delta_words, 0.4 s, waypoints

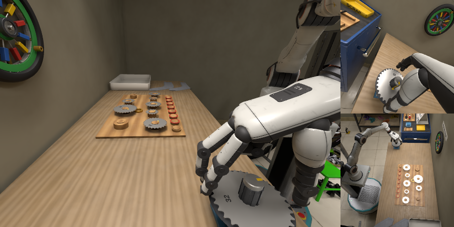R 148 215 192, -1 100 0, -98 -1 18, 133, tips 21 -11 176, 34 144 178, 8 143 178, -14 56 91, -31 56 82. Base. Camera 319, 1 39 92, 100 -3 0

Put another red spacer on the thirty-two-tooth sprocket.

R left 6 up 52 away 23 tipaway 0 close 34t500520501i500482500m501481500r500500503l501499502 B500500500
